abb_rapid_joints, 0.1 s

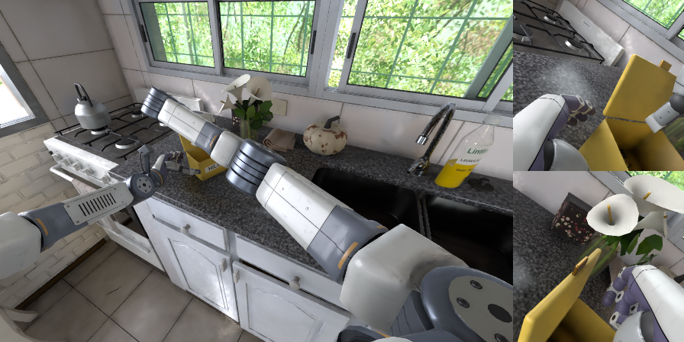R joints 83 4 -52 32 3 -98 81, 774 -262 121, 8 -21 -97, 35 -91 23, 28, tips 16 17 107, 16 76 108, 6 44 74, -10 40 66, -21 39 60. L joints 88 -1 -118 50 140 7 45, 748 -178 64, 11 -93 -36, -99 -12 0, 96, tips 15 18 120, 21 -111 121, 4 -112 122, -12 -113 118, -28 -110 98. Torso joints 690. Base. Camera 123 -48 485, 67 -43 -61, -55 -84 0
T_ROB_R: MoveAbsJ [82.9,4.0,-52.4,32.2,3.3,-98.4,81.0], vmax, fine, tool0;
T_ROB_R: g_MoveTo 27.6;
T_ROB_R: Set_thumb [15.7,17.4,106.7];
T_ROB_R: Set_index [16.1,76.4,107.7];
T_ROB_R: Set_middle [6.1,43.7,73.9];
T_ROB_R: Set_ring [-10.0,40.2,66.1];
T_ROB_R: Set_little [-21.2,39.3,59.6];
T_ROB_L: MoveAbsJ [88.0,-0.6,-118.0,50.4,140.0,6.7,45.4], vmax, fine, tool0;
T_ROB_L: g_MoveTo 96.0;
T_ROB_L: Set_thumb [15.0,18.2,119.8];
T_ROB_L: Set_index [20.7,-111.5,120.7];
T_ROB_L: Set_middle [4.1,-112.3,122.3];
T_ROB_L: Set_ring [-12.2,-113.3,118.4];
T_ROB_L: Set_little [-28.4,-110.1,98.2];
Set_torso [690.0];
Set_base [0.0,0.0,0.0];

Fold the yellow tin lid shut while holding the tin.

T_ROB_R: MoveAbsJ [82.9,4.1,-52.4,32.3,3.3,-98.4,81.0], vmax, fine, tool0;
T_ROB_R: g_MoveTo 27.7;
T_ROB_R: Set_thumb [15.7,16.8,107.0];
T_ROB_R: Set_index [15.9,76.4,107.6];
T_ROB_R: Set_middle [6.1,43.5,73.5];
T_ROB_R: Set_little [-21.5,39.5,59.2];
T_ROB_L: MoveAbsJ [85.7,-4.1,-116.5,45.0,138.7,5.2,45.2], vmax, fine, tool0;
T_ROB_L: Set_thumb [15.1,18.2,119.7];
T_ROB_L: Set_index [21.2,-111.8,120.8];
T_ROB_L: Set_middle [4.4,-112.8,122.1];
T_ROB_L: Set_little [-28.4,-110.4,98.6];
